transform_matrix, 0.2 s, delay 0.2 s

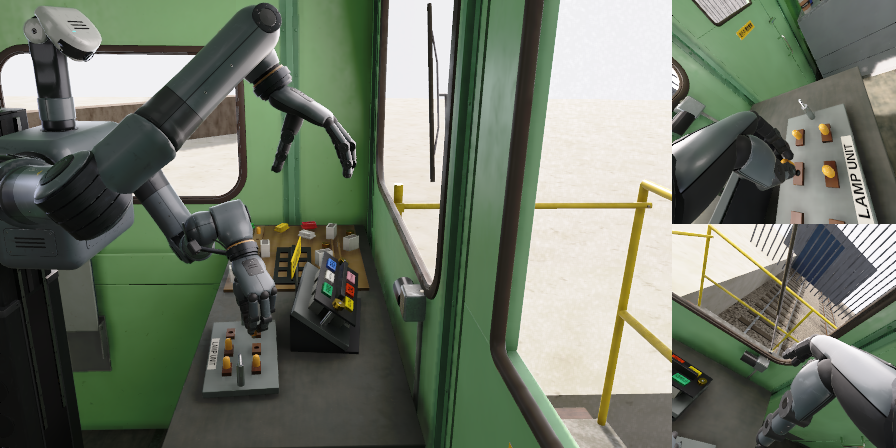R 561 -152 429, 0 0 -100, 100 0 0, 96, tips 17 -13 122, 29 106 123, 6 107 125, -18 107 121. L 429 -64 79, 0 1 -100, -65 76 1, 4, tips 17 -36 124, 24 -56 124, 6 -56 125, -14 -43 56. Base. Camera 655 -1095 639, -5 95 -31, 100 6 1
right matrix: 0.000 1.000 -0.001 0.561 1.000 0.000 0.000 -0.152 0.000 -0.001 -1.000 0.429; gripper: 0.096; thumb: 0.017 -0.013 0.122; index: 0.029 0.106 0.123; middle: 0.006 0.107 0.125; ring: -0.018 0.107 0.121
left matrix: -0.764 -0.646 -0.001 0.429 -0.646 0.764 0.006 -0.064 -0.003 0.005 -1.000 0.079; gripper: 0.004; thumb: 0.017 -0.036 0.124; index: 0.024 -0.056 0.124; middle: 0.006 -0.056 0.125; ring: -0.014 -0.043 0.056
base: 0.000 0.000 0.000

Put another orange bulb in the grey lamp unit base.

right matrix: 0.000 1.000 0.000 0.561 1.000 0.000 0.000 -0.152 0.000 0.000 -1.000 0.429
left matrix: -0.762 -0.648 0.000 0.430 -0.648 0.762 0.002 -0.065 -0.001 0.002 -1.000 0.068; gripper: 0.000; thumb: 0.017 -0.043 0.122; index: 0.024 -0.053 0.123; middle: 0.006 -0.050 0.121; ring: -0.013 -0.043 0.056
